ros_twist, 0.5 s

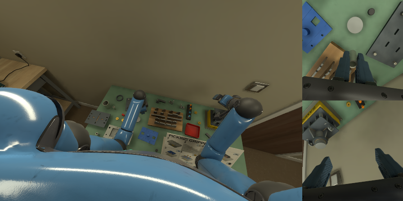R 500 -290 384, 61 -10 -79, 38 91 18, 94. L 441 184 136, 1 -1 -100, 84 54 0, 17. Base. Camera 97 19 902, 51 14 -85, 27 -96 0

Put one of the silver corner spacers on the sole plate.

right_twist: {linear: {x: 0.000, y: 0.000, z: 0.000}, angular: {x: 0.00, y: 0.00, z: 0.00}}
right_gripper: {position: 0.094}
left_twist: {linear: {x: 0.064, y: 0.219, z: -0.051}, angular: {x: 0.00, y: 0.01, z: 0.57}}
left_gripper: {position: 0.008}
cmd_vel: {linear: {x: 0.000, y: 0.000}, angular: {z: 0.000}}
